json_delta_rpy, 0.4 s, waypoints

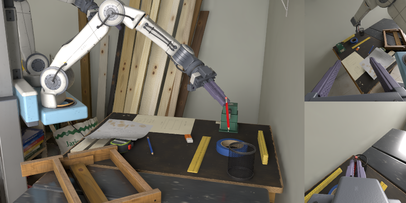R 692 -659 219, 8 -85 -51, -98 2 -19, 6. L 584 -15 409, 26 -81 -53, -97 -21 -14, 80. Camera -56 -1463 539, 49 83 -29, 86 -51 0

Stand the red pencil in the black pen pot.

{"right": {"position": {"x": -7.2, "y": -79.2, "z": 4.0}, "rotation": {"roll": -5.1, "pitch": 12.7, "yaw": 5.0}, "grip": 0.00}, "left": {"position": {"x": -0.1, "y": 0.0, "z": 0.1}}}
